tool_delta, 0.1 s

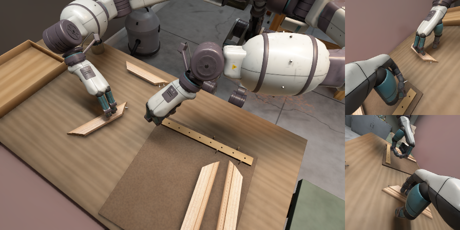R -222 603 453, 6 99 -9, 60 -11 -79, 52, tips 21 22 154, 30 95 155, 6 95 154. L -14 565 373, -3 99 11, 82 -4 57, 0, tips 24 -49 133, 28 -66 136, 9 -56 78. Base. Camera 640, 3 83 56, 100 -3 0

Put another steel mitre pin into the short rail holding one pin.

R498494532509501500499t500500500i500490499m500508503 L538482510501503464501t503481489i503518488m500500500 B500500500
